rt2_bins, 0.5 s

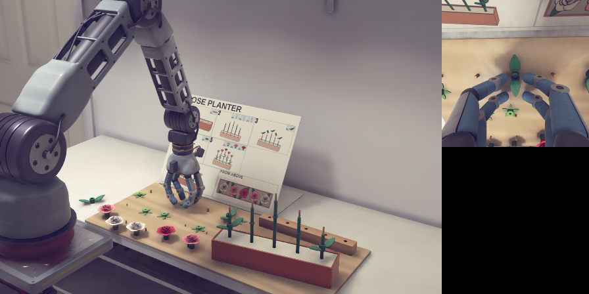R 770 36 34, 0 0 -100, 1 -100 0, 24, tips 18 -20 147, 18 20 146, -18 20 146, -18 -20 146. Base. Camera -416 -927 802, 76 53 -37, 57 -82 0

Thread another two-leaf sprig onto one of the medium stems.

0 128 128 121 128 128 128 227 128 132 128 128 124 128 128 125 128 128 131 128 128 128 128
